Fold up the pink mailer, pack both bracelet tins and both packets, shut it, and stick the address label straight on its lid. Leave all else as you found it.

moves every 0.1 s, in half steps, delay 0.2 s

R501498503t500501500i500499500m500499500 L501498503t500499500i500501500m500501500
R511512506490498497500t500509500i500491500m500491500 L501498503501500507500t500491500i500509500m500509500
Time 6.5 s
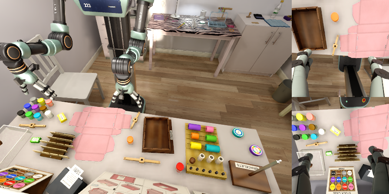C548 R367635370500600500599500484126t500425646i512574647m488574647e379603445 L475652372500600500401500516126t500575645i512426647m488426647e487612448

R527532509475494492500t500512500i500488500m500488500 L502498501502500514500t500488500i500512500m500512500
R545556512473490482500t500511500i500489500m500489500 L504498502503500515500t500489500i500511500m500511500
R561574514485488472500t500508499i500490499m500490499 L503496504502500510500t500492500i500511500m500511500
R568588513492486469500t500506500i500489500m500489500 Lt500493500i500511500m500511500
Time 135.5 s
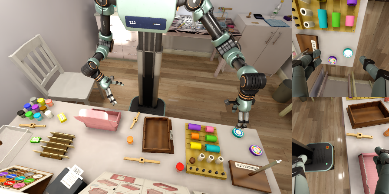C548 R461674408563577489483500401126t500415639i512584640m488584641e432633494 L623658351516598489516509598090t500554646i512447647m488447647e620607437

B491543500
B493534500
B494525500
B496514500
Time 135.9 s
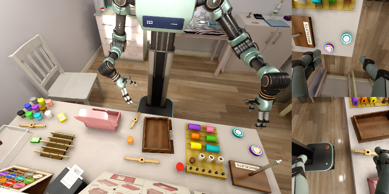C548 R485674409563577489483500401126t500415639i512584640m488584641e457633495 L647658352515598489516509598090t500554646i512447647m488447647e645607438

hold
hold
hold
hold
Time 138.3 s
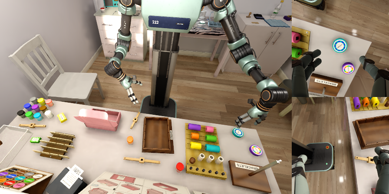C548 R490674410563577489483500401126t500415639i512584640m488584641e461633495 L646680355502600499600498502090t500554646i512447647m488447647e639614435

L498502504500508500500
hold
hold
hold
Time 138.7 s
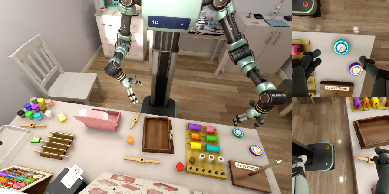C548 R490674410563577489483500401126t500415639i512584640m488584641e461633495 L645683355500600500599500483090t500554646i512447647m488447647e638615434

hold
L502518501t500494500i500508500m500508500
L502540501i500510500m500510500
L502552501i500505500m500504500
L503552499i500504500m500504500
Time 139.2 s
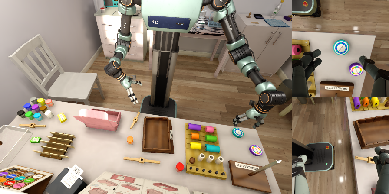C548 R490674410563577489483500401126t500415639i512584640m488584641e461633495 L645685355500600500599500483084t500551646i512451647m488450647e636616434

L502546501
L501540503t500498500
L499532502t500497500
L499528502t500501500
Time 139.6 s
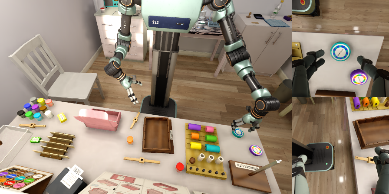C548 R490674410563577489483500401126t500415639i512584640m488584641e461633495 L646696355500600500599500483076t500548646i512456647m488456647e632617431

L499526502t500496500i500505500m500505500
L500522500t500498500i500501500m500501500
L500512500t500494500i500504500m500504500
Lt500499500i500498500m500498500
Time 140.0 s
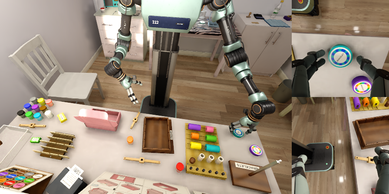C548 R490674410563577489483500401126t500415639i512584640m488584641e461633495 L646702355500600500599500483071t500546646i512458647m488458647e629617428

hold
L498498504
Lt500496500i500505500m500505500
L499498502i500505500m500505500
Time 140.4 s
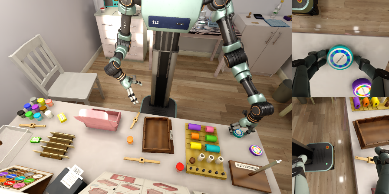C548 R490674410563577489483500401126t500415639i512584640m488584641e461633495 L646704355500600500599500483069t500544646i512458647m488457647e629617428

Lt500495500i500505500
Lt500495500i500505500m500505500
Lt500495500i500505500m500505500
Lt500495500i500505500m500505500
